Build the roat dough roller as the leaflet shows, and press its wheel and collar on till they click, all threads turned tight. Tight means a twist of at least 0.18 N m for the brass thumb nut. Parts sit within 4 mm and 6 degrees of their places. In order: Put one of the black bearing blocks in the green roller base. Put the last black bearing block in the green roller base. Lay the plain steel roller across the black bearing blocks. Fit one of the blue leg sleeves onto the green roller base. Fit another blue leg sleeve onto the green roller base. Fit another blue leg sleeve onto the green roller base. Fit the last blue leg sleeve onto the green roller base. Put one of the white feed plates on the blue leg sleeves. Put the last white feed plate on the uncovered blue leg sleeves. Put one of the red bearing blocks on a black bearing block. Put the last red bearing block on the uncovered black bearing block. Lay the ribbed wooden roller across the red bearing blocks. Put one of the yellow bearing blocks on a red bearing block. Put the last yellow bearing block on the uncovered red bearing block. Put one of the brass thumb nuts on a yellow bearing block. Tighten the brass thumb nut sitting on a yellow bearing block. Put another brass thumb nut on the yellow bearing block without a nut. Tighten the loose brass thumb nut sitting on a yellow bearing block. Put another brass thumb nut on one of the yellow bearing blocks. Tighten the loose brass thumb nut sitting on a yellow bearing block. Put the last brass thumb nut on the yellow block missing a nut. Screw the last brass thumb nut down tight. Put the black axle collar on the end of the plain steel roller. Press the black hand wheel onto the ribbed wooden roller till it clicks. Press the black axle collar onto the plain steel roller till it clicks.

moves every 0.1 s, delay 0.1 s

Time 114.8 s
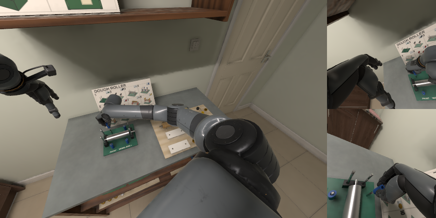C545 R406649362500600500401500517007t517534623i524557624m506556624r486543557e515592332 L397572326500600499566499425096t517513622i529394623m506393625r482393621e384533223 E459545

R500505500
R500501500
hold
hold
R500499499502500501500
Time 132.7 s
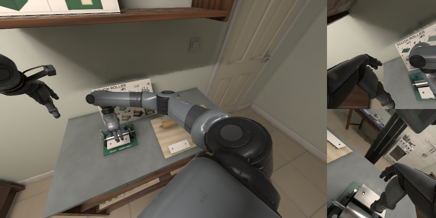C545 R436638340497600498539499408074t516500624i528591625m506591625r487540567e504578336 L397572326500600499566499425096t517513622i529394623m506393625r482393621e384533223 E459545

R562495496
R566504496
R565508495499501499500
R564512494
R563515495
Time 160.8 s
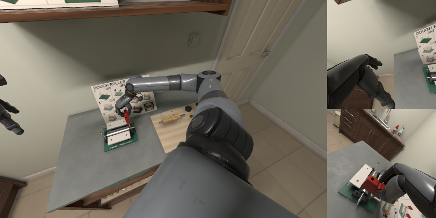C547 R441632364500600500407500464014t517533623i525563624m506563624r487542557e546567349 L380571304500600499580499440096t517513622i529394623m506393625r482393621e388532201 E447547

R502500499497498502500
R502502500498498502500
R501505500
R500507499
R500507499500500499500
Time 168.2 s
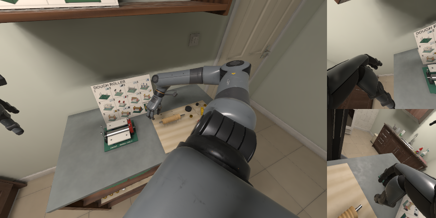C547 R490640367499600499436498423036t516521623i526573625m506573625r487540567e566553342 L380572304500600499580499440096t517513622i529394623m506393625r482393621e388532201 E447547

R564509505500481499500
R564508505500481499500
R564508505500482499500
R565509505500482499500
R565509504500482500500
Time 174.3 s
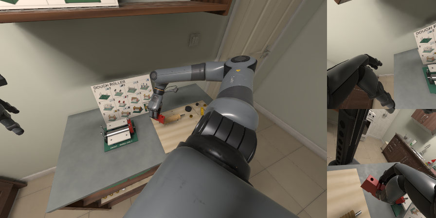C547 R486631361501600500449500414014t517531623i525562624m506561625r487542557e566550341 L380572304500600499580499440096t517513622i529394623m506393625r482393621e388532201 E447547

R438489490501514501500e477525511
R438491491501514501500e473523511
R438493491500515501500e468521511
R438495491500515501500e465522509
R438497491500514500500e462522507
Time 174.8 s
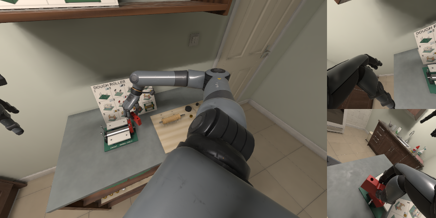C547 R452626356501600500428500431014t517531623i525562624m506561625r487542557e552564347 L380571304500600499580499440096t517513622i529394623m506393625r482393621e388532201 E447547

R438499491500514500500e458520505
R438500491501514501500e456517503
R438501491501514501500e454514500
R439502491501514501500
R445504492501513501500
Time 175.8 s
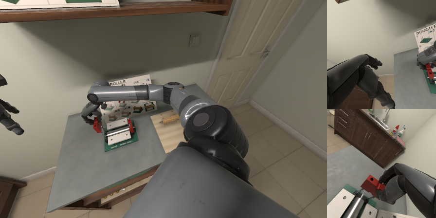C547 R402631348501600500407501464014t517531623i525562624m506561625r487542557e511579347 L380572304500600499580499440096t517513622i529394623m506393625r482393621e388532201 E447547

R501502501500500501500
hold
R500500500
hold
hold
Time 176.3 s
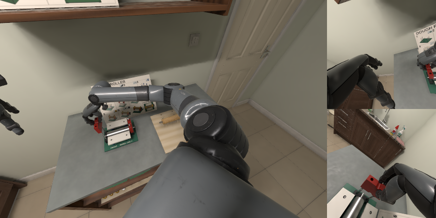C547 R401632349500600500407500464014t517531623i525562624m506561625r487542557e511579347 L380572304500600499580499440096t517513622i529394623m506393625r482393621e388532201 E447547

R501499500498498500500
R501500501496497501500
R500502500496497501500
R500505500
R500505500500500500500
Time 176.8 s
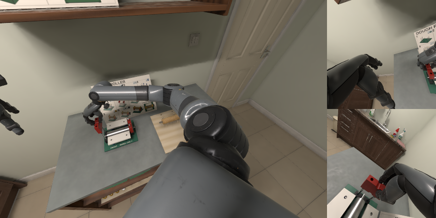C547 R401632349499600495408497460014t517531623i525562624m506561625r487542557e511580346 L380572304500600499580499440096t517513622i529394623m506393625r482393621e388532201 E447547

R500505500
R500506499
R501507500
R501505500
R500501500
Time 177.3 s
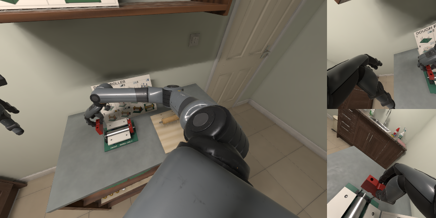C547 R402636349499600496408497461014t517531623i525562624m506562625r487542557e510581346 L380572304500600499580499440096t517513622i529394623m506393625r482393621e388532201 E447547

hold
hold
R500504499
R500508500
R501507500
hold
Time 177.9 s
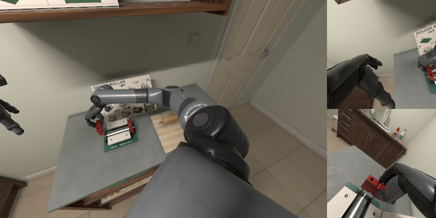C547 R401638349499600496408497461014t517531623i525562624m506561625r487542557e510582345 L380572304500600499580499440096t517513622i529394623m506393625r482393621e388532201 E447547

hold
Rm500488495r500501500
R500501500
R500508500
R500516500
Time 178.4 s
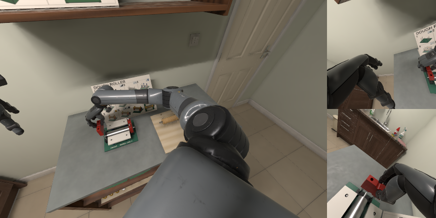C547 R401639349499600496408497461014t517531623i525562624m506562625r486543557e510583345 L380572304500600499580499440096t517513622i529394623m506393625r482393621e388532201 E447547

R501526500
R501532500
R501529499e495508495
R501522500
R501513500
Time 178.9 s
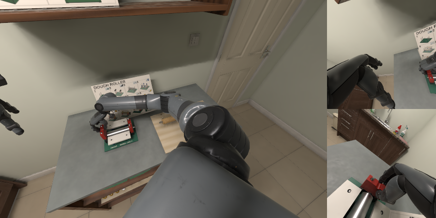C547 R402652349499600495408497461014t517531623i525562625m506562625r486543557e508587342 L380572304500600499580499440096t517513622i529394623m506393625r482393621e388532201 E447547

R501506500
hold
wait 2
Rt501512497i500493498m500494498
Rt500499500i500499500m500499500
Ri500501500m500501500
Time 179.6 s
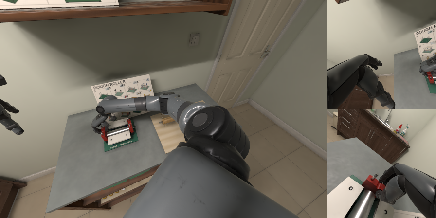C547 R401656349499600495408497461015t516531623i525563625m506562625r486543557e507588341 L380571304500600499580499440096t517513622i529394623m506393625r482393621e388532201 E447547

R501500500t500499500i500502500m500501500
Rt500499500i500502500m500502500
Rt500498500i500502500m500502500
Rt500494500i500505500m500507499r500499504
Rt500495500m500506499r500499505
Rm500503499r500499505
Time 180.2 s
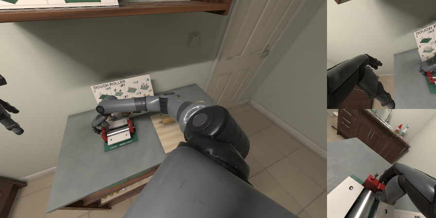C547 R402656349499600495408497461024t516527623i525567625m506567625r487542558e507588341 L380571304500600499580499440096t517513622i529394623m506393625r482393621e388532201 E447547

Rr500499505
Rr500499504
Rr500499503
Rr500499502
hold
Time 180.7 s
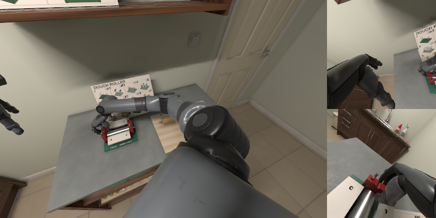C547 R402656349499600495408497461030t516524623i526570625m506570624r487540566e507588341 L380571304500600499580499440096t517513622i529394623m506393625r482393621e388532201 E447547

Rr500500501
R500496500t500494501i501506500m500506501
R501489500t500488501i501511500m500511501
R501477500t500488500i501511499m500511500
R501463500i501506500
R507455502500503500500
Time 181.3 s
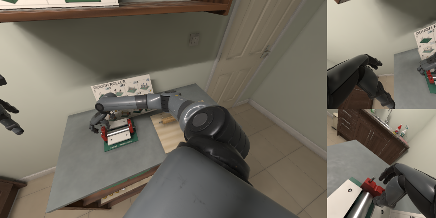C547 R402649349499600496408497461052t516513624i527581625m506581625r487540567e509587342 L380571304500600499580499440096t517513622i529394623m506393625r482393621e388532201 E447547

R520456505500508500500
R535468510501514501500
R550485515501519502500
R559497517501522503500
R561501517501523503500
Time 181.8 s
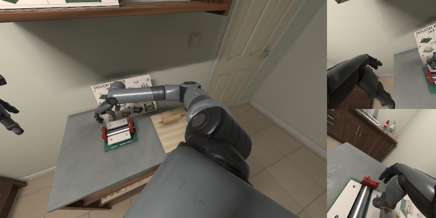C547 R419632354496600499401496484055t516511623i527582625m506582624r487540567e529579348 L380571304501600499580499440096t517513622i529394623m506393625r482393621e388532201 E447547

R560502517501524502500
R559503517501524502500
R558505516502523502500
R558507516502522502500
R557507516502522502500
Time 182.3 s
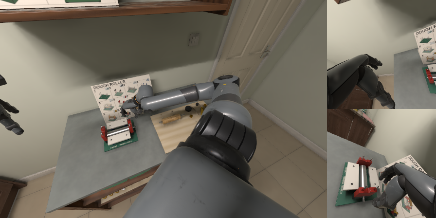C547 R451633364491599505404490527055t516511623i527582625m506582624r487540567e563568342 L380571304500600499580499440096t517513622i529394623m506393625r482393621e388532201 E447547

R555509516501522502500e538488474
R554510516501522502500
R556512517502523502500
R559515518502524502500
R561517519502525502500
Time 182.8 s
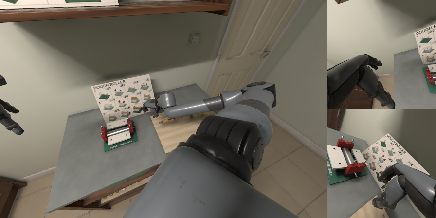C547 R481638372490599512424484563055t516511623i527582625m506582624r487540567e584565326 L380571304501600499580499440096t517513622i529394623m506393625r482393621e388532201 E447547

R561519519502525502500
R559521518502524501500
R554525516502522501500e508527459
R540533512502516501500
R526536508501511500500
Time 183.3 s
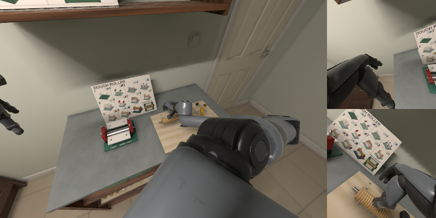C547 R511649381492598519458479588055t516511623i527582625m506582624r487540567e595580301 L380571304500600499580499440096t517513622i529394623m506393625r482393621e388532201 E447547

R512528504
R504518501
R501509500
R500504499
hold
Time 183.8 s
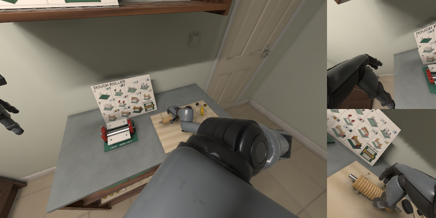C547 R516660383494598520464479591055t516511623i527582625m506582624r487540567e592590294 L380571304500600499580499440096t517513622i529394623m506393625r482393621e388532201 E447547

hold
hold
R500507501500501501500
R500513501
R500515500
R500514500
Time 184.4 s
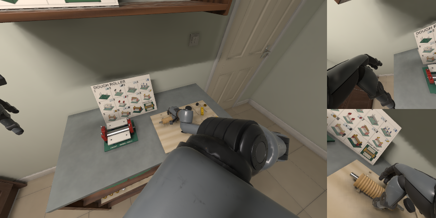C547 R516663383493598520465479591055t516511623i527582625m506582624r487540567e590593293 L380571304500600499580499440096t517513622i529394623m506393625r482393621e388532201 E447547

R500511500
R500507500
R500503500
hold
hold
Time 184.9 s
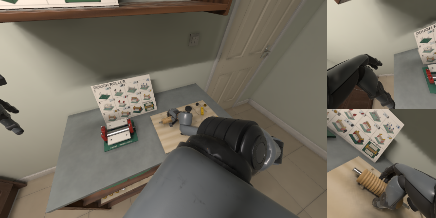C547 R516668383493598520465479591055t516511623i527582625m506582624r487540567e588596292 L380571304500600499580499440096t517513622i529394623m506393625r482393621e388532201 E447547

Rt500507500i500495499m500494500
Rt500513500i499489499m500489500
Rt501502500i500499500m500498500
Rt501513498i500495499m500495498r500500499
Rt503532490i499485497m500486495r500500497
Rt506550477i498473492m500475490
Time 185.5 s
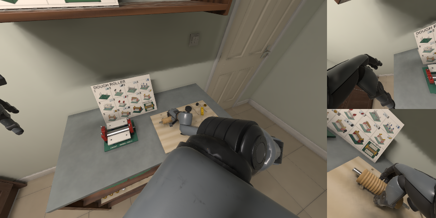C547 R516668383493598520465479591041t517519623i526577624m506576624r487540567e588596292 L380571304500600499580499440096t517513622i529394623m506393625r482393621e388532201 E447547

Rt507550476i498473492m500474490r500500497
Rt507550475i498471491m500472489r500500497
Rr500500497
Rt507548477i498473492m500474490r500500497
Rt506543481i498477494m500478492r500500497
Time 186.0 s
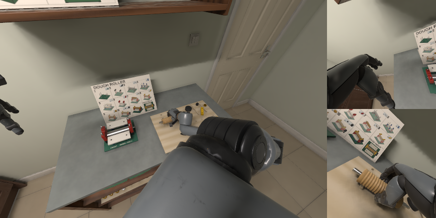C547 R516668383493598520465479591036t516522623i526574624m506575624r487540562e588596292 L380571304500600499580499440096t517513622i529394623m506393625r482393621e388532201 E447547

R500496500t505537486i498481495m500482494e502496502
R500489500t504530491i499484497m500485496r500501497e505491504
R500475500t504527492i499486497m500486496e510483507
R499460500t504525493i499487498m500487497e514474509
R489453496t503523494i499488498m500488497r500502499e511474512
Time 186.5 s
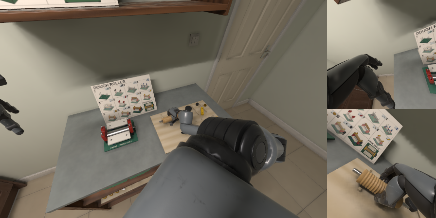C547 R516663383493598520465479591037t516521623i526575624m506575624r487541557e591592293 L380571304500600499580499440096t517513622i529394623m506393625r482393621e388532201 E447547

R473456490t503526493i499487498m500487497e503484516
R458465486500501500500t504534489i499483496m500483495e493499521
R447475484t505538486i498481495m500482493e483512525
R442481483e474520528
R441484482e468523530
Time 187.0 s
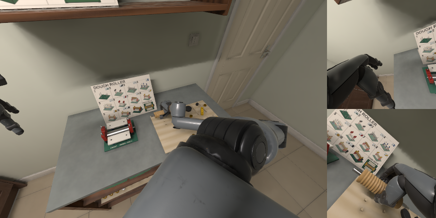C547 R500643378493598520466479592037t517521623i526574625m506574624r486543556e590588303 L380571304500600499580499440096t517513622i529394623m506393625r482393621e388532201 E447547

R442484481m500483494e463524530
R442483481t504537487e457525528
R441483481t504536488i499482496e451525525
R441485482t504534488i499483496m500484495e446523522
R440488482t504532489i499484496m500485495e442521518
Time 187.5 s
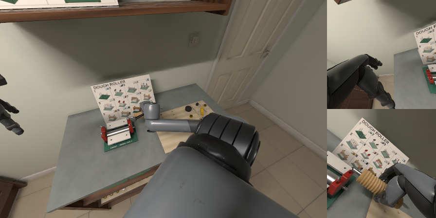C547 R468635368493598520466479592037t517521623i526574624m506574624r486543556e568601318 L380571304500600499580499440096t517513622i529394623m506393625r482393621e388532201 E447547

R440491481t504530491i499486497m500486496e439518514
R440494481e438515509
R441498481500500501500e439511504
R449508483e449507499
R461522487e465505495
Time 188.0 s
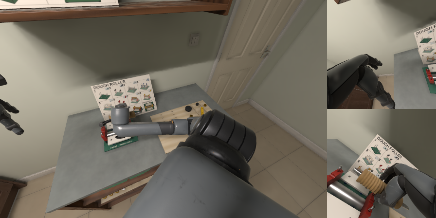C547 R435632358493598519466479592037t517521623i526574625m506574624r486543556e535611324 L380571304500600499580499440096t517513622i529394623m506393625r482393621e388532201 E447547

R477528492e481505494
R492522497t503531490i499485496e494504495
R500513500e501502497
R502506500e502500499
R501502500t504534489i499483497m500484495
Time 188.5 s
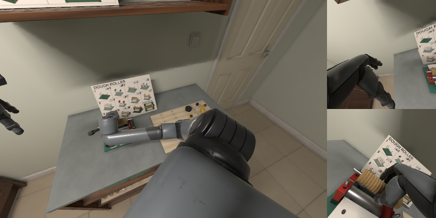C547 R423643355493598519466479592037t517521623i526574624m506574625r486543556e525613322 L380571304500600499580499440096t517513622i529394623m506393625r482393621e388532201 E447547

hold
hold
hold
Rt503532490i499484496m500485495
Rt503531490
Rt503530491i499485496m500486495
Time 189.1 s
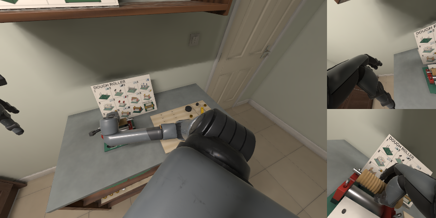C547 R423644355492598519466479592037t517521623i526574625m506574625r486543556e526613322 L380572304500600499580499440096t517513622i529394623m506393625r482393621e388532201 E447547

R500500498
R500504497500500499500
R500506497t504532490m500485495
R501505499
R501505499t504533489i499484496
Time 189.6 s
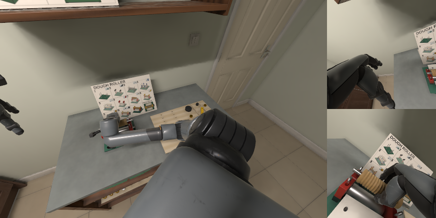C547 R423646354493598519466480592037t516521623i526574624m506574624r486543556e525613322 L380572304500600499580499440096t517513622i529394623m506393625r482393621e388532201 E447547

R501506499
R500505500
hold
hold
R500498499
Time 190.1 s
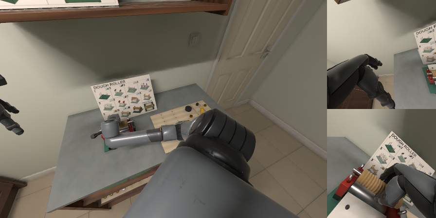C547 R423649354493598519466480592037t516521623i526574624m506574624r486543556e526614321 L380572304500600499580499440096t517513622i529394623m506393625r482393621e388532201 E447547

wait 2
R500502499
R500505499
R501507500
R501506500
R501505499
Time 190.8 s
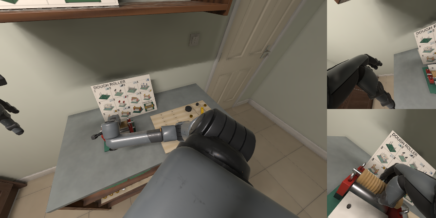C547 R423651354493598519466480592037t516521623i526574624m506574624r486543556e526614320 L380572304500600499580499440096t517513622i529394623m506393625r482393621e388532201 E447547

R500503499
hold
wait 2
R500501500t502517496i499492499m500492498
Rt501500500i500499500m500499500
Rt500499500i500501500m500501500
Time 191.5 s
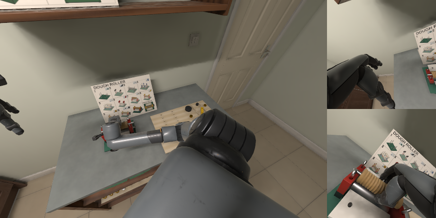C547 R423653354493598519466479592038t516520623i526574625m506575624r486543556e526614320 L380571304500600499580499440096t517513622i529394623m506393625r482393621e388532201 E447547

Rt500499500i500501500m500501500
Rt500499500i500502500m500502500
Rt500498500i500503500m500503500
Rt500491500i501508500m500508500r500498504
Rt500493500i501506500m500506500r500497506
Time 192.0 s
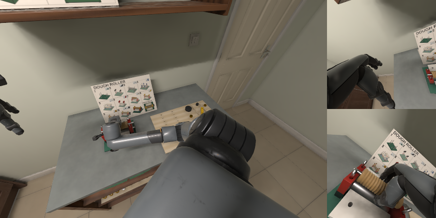C547 R423653354493598519466480592045t517517624i526578625m506579625r486543556e526614320 L380572304500600499580499440096t517513622i529394623m506393625r482393621e388532201 E447547

Ri500502500m500502500r500498507
Rt500499500r500500506
Rr500500504
Rt500501500
Rr500500501
Rr500500501
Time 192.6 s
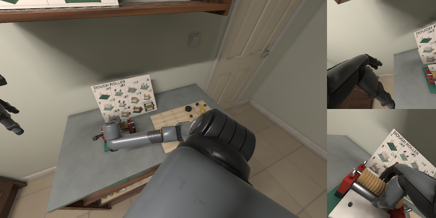C547 R423653354493598519466479592054t516511624i527582625m506582625r487540566e526614320 L380571304500600499580499440096t517513622i529394623m506393625r482393621e388532201 E447547

hold
R500495500t500494500i501506500m500506500
R500488499t500489500i501511500m500511500
R501476499t500484500i501515500m500515500
R502462500500501500500t500485500i501512501m500515500e497494508
R512458503500504500500t501490499e503494508
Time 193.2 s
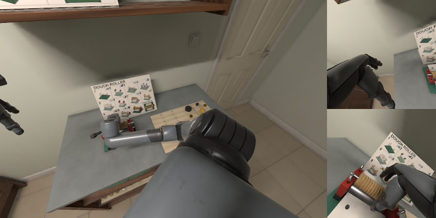C547 R423646354493598519466480592082t516498624i528596625m506596625r487540567e526614321 L380571304500600499580499440096t517513622i529394623m506393625r482393621e388532201 E447547

R532467506499509500500i500505499e516498503
R549481509498513501500e530502497
R558495511498516501500e539503492
R562503512498517501500e542502488
R563505512498518501500e543500485
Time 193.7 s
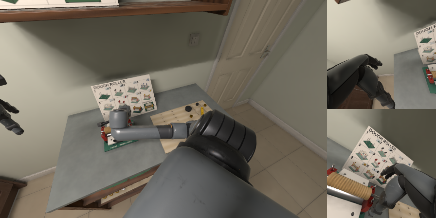C547 R445634358495598518487482597096t517491623i529603624m506603625r487540567e537613321 L380571304500600499580499440096t517513622i529394623m506393625r482393621e388532201 E447547

R563506512498518501500e543498483
R563507511499518500500e542496480
R563507512499518500500e540494478
R563506512498518501500e538493477
R563506512498518501500
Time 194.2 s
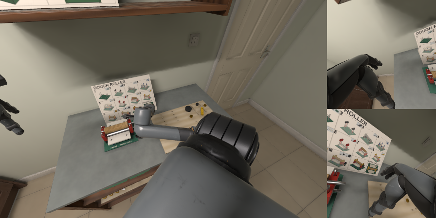C547 R480637364498599516520485597096t517491623i529603624m506603625r487540567e560612311 L380572304500600499580499440096t517513622i529394623m506393625r482393621e388532201 E447547

R563506512498517501500
R563507512498517500500
R562507511499518500500e525490473
R562507511499518501500e522489474
R563507512498518501500e519491474
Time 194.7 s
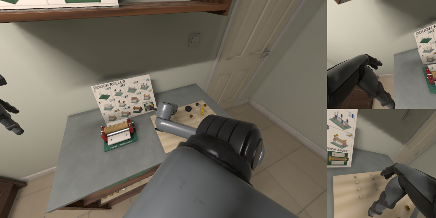C547 R514640370500599513550489586096t517491623i529603624m506603625r487540567e577607296 L380571304500600499580499440096t517513622i529394623m506393625r482393621e388532201 E447547

R563506512498517501500e514493477
R562506512499517500500e511494479
R562506512499517500500e508494483
R562506512498518501500e505495487
R562505512498518501500e504497491
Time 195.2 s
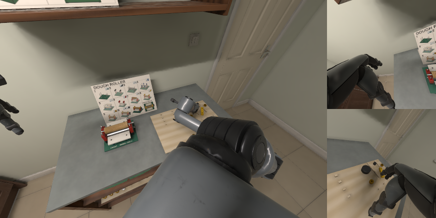C547 R549644376501600509575493566096t517491623i529603624m506603625r487540567e585603284 L380571304500600500580499440096t517513622i529394623m506393625r482393621e388532201 E447547

R562505511499517501500e503498494
R562506512499517501500e502499498
R562505512498517500500e501498504
R560507512498517500500e500499508
R557512511499516501500e499499511
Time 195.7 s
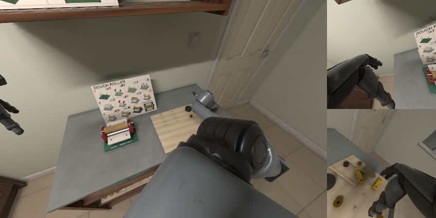C547 R583647381501600505593498538096t517491623i529603624m506603625r487540567e586601282 L380571304500600500580499440096t517513622i529394623m506393625r482393621e388532201 E447547

R546521509499513501500
R530533506500508500500
R514535503500504499500
R504527501
R499515500
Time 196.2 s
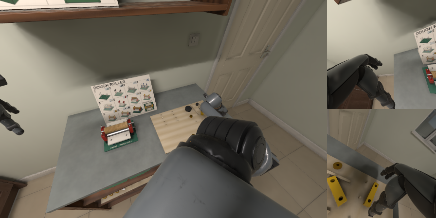C547 R601661384500600503598500521096t517491623i529603624m506603625r487540567e583603286 L380572304500600499580499440096t517513622i529394623m506393625r482393621e388532201 E447547

R498507500
R499503500
hold
hold
hold
hold
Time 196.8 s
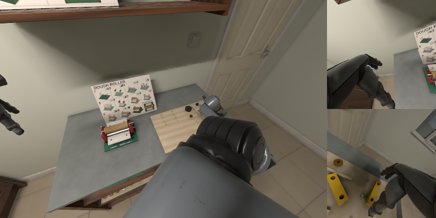C547 R600664384500600503598499522096t517491623i529603624m506603625r487540567e582604287 L380572304500600499580499440096t517513622i529394623m506393625r482393621e388532201 E447547

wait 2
R499506501
R498513502
R499516501e498502502
R500515500e499501501
R500510500
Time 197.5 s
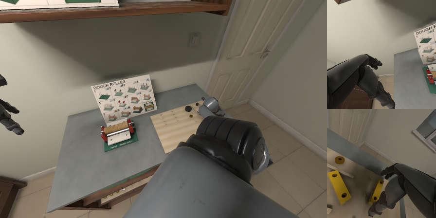C547 R600669385500600503598499522096t517491623i529603624m506603625r487540567e581605288 L380572304500600499580499440096t517513622i529394623m506393625r482393621e388532201 E447547

R500506500500500501500
R500503499
hold
hold
R500500500
